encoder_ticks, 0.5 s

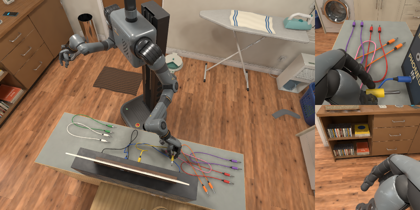R joints -6 21 -19 135 -14 -96 104, 484 -254 169, 46 30 -83, 32 -93 -16, 11, tips 17 27 124, 25 65 125, 6 44 75, -13 40 67. L joints -26 15 35 114 -13 -90 131, 196 679 90, 37 44 -82, 88 -46 15, 2, tips 17 -33 124, 24 -58 125, 6 -45 65, -14 -43 57. Torso joints 714. Base. Camera 456 823 1076, -32 -41 -85, -83 56 5
1979,2286,1827,3579,1884,956,3233,11,17,27,124,25,65,125,6,44,75,-13,40,67,1755,2222,2448,3341,1900,1018,3540,2,17,-33,124,24,-58,125,6,-45,65,-14,-43,57,714,0,0,2048

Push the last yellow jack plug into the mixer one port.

1980,2285,1827,3579,1883,955,3233,11,17,26,124,25,65,125,6,44,74,-13,40,67,1724,2265,2548,3315,1989,1064,3466,0,18,-41,122,24,-52,123,6,-45,65,-14,-43,57,713,0,0,2048
